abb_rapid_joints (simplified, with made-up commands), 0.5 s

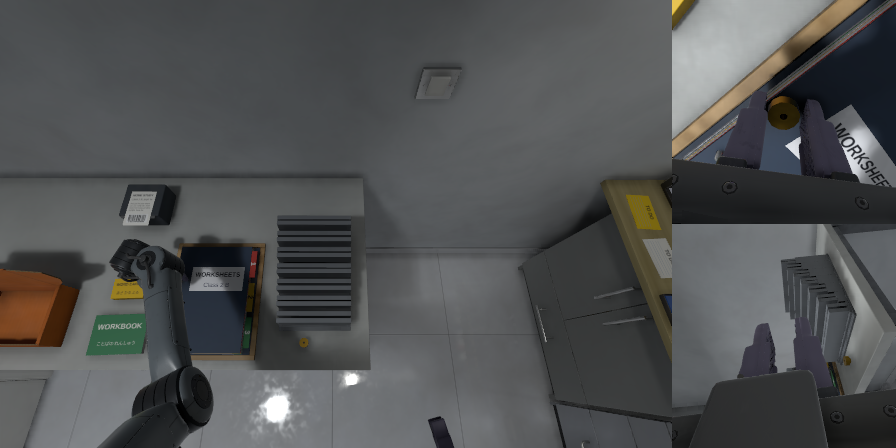R joints -44 35 -57 88 71 43 120, 108 -211 151, 97 25 -3, 0 -10 -99, 20. L joints 16 0 28 68 44 -79 150, 439 448 44, 0 0 -100, 64 -76 0, 30. Torso joints 618. Base. Head 0 66. Camera 220 0 922, 41 0 -91, 0 -100 0
T_ROB_R: MoveAbsJ [-43.7,34.7,-56.7,88.0,71.2,43.3,120.4], v10, fine, tool0;
T_ROB_R: g_MoveTo 20.0;
T_ROB_L: MoveAbsJ [16.4,-0.3,28.1,67.7,44.1,-78.9,149.5], v10, fine, tool0;
T_ROB_L: g_MoveTo 30.2;
Set_torso [617.7];
Set_base [0.0,0.0,0.0];
Set_head [0.1,65.8];

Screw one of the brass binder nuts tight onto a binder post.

T_ROB_L: MoveAbsJ [16.3,0.0,27.6,67.6,44.2,-79.2,149.6], v10, fine, tool0;
T_ROB_L: g_MoveTo 0.2;
Set_base [-0.1,0.1,0.0];
